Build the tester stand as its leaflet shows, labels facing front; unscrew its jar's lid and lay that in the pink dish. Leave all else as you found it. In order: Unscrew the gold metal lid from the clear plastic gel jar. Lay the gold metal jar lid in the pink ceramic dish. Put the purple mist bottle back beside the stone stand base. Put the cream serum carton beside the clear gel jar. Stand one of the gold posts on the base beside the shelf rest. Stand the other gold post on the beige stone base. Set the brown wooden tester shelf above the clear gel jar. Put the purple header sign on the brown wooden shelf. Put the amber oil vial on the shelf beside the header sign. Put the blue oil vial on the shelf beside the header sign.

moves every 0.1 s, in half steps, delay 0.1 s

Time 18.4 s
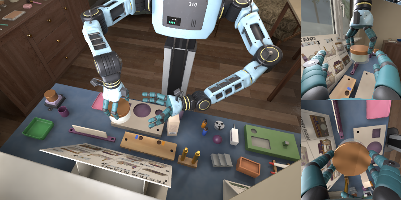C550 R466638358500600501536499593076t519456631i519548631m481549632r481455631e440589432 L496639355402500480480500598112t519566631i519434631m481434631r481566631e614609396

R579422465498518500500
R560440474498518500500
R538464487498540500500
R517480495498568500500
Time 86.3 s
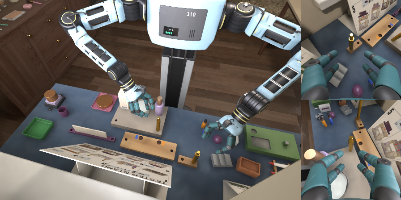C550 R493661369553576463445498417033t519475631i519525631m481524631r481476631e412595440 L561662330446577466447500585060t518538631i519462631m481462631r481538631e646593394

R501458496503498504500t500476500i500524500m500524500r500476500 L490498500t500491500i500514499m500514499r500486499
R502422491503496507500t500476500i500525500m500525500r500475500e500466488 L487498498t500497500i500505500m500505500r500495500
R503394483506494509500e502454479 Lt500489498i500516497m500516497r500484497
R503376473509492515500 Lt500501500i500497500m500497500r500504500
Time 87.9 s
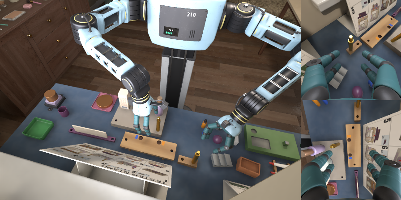C550 R495646344514599497471501404085t519449631i519551631m481551631r481449631e439583405 L559661329445577467448500585051t518534631i519467631m481467631r481534631e645593393

R498640488500496510500
R498620490500496508500
R497594494
R498558498
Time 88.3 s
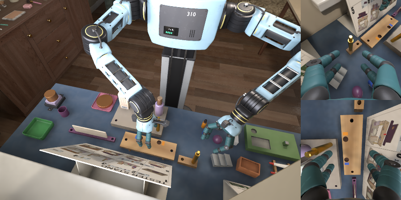C550 R495668341508600499474501404085t519449631i519551631m481551631r481449631e446592401 L559661329445577467448500585051t518534631i519467631m481467631r481534631e645593393

R496530503498500502500
hold
R498504502
hold
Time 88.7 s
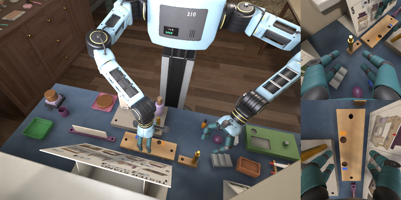C550 R495675341506600499474500403085t519449631i519551631m481551631r481449631e448595400 L559661329445577467448500585051t518534631i519467631m481467631r481534631e645593393

hold
R498514502 L487510496t500495500i500505500m500505500r500495500
R498528502 L473522489500502502500
R498540502 L460534481t500495500m500505500r500495500
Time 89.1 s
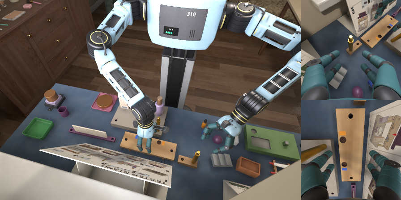C550 R495675340506600499474500403085t519449631i519551631m481551631r481449631e449595400 L559662329445577467448500585049t518533631i519467631m481467631r481533631e645593393

R498546502498498498500 L455540476t500495500i500505500m500505500r500495500
R498544502 L455538478t500495500i500505500m500505500r500494500
R499542504 L460534481t500494500m500505500r500494500
R498536502 L469526488t500494500i500505500m500505500r500494500
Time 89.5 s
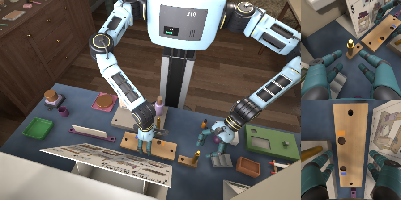C550 R495683340507600498475500403085t519449631i519551631m481551631r481449631e451600400 L552668325444576468449499586035t518525631i519474631m481474631r481526631e638597386

R499532504 L478518492t500494500i500505500m500505500r500494500
R498528502 L487510496t500494500m500505500r500494500
R500522502 Lt500494500i500504500m500505500r500494500
R500514502 L496500501t500494500i500504500m500505500r500494500
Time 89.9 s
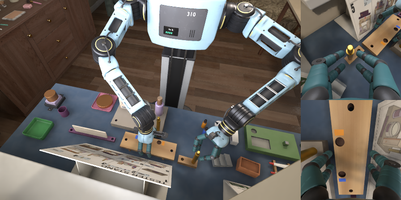C550 R495688340507600498475500403085t519449631i519551631m481551631r481449631e452602400 L549671323444576468449499586024t518519631i519478631m481479631r481520631e635599384

Lt500494500i500504500m500505500r500494500
R498502502 Lt500494500i500504500m500505500r500494500
Lt500499500i500499500m500505500r500494500
Lm500505500r500494500
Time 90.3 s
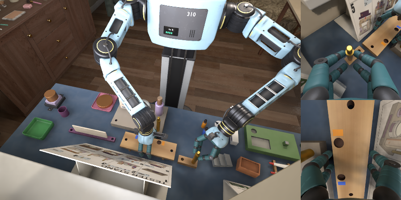C550 R495690340507600498475500403085t519449631i519551631m481551631r481449631e453603400 L548672323444576467449499586015t518513632i519481631m481485631r481513631e635599384

Lm500505500r500494500
Rt500504500i500495500m500495500r500505500 Li500501500m500505500r500494500
Lm500505500
Rt500504500m500495500r500505500 Lm500505500
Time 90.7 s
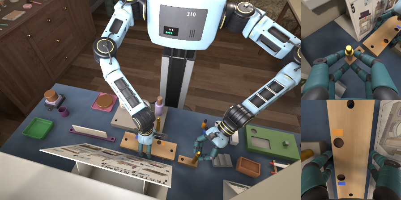C550 R495690340507600498475500403082t519451631i519549631m481549631r481451631e453603400 L548672323444576467449499586017t518513632i519480631m481491631r481506632e635599384

Rt500504500i500495500m500495500r500505500 Lt500494498i500508498m500508497r500492496
Rt500500499i500499500m500499500r500501500 Lt500483492i500524490m500522487r500477486
Rt500511500i500482500m500482500r500519500 Lt500475485i500536479m500533475r500465473
Rt500523498i500464495m500464495r500536495 Lt500474484i500539475m500535471r500463470
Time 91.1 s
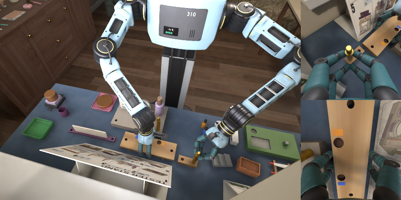C550 R495690340507600498475500403078t519453631i519547631m481547631r481453631e453603400 L548672323444576467449499586012t518510631i519482631m481494631r481504631e635599384

Rt500532495i500453488m500453488r500548488 Lm500535472
Lt501476486
Ri500454488m500453488 Lm500534473
hold
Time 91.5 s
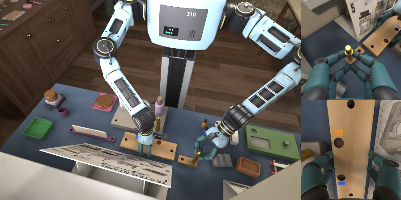C550 R495690340507600498475499403073t519456631i519545631m481545631r481455631e453603400 L548672323444576467449499586011t519509630i519482631m481495630r481504631e635599384

hold
hold
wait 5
R498480502 L498480502
R496462503500502500500 L498460502e506478499
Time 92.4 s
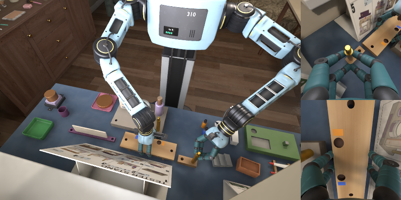C550 R495690340507600498475499403073t519456631i519545631m481545631r481455631e453603400 L548672323444576467449499586011t519509630i519482631m481494630r481504631e635599384

R483444507500508500500 L495436505t499477487i500539475
R468434512500516500500 L488424512498502500500
R446424518500526500500 L468416524498508498500
R427418524500536500500e432446529 L444414537498514498500
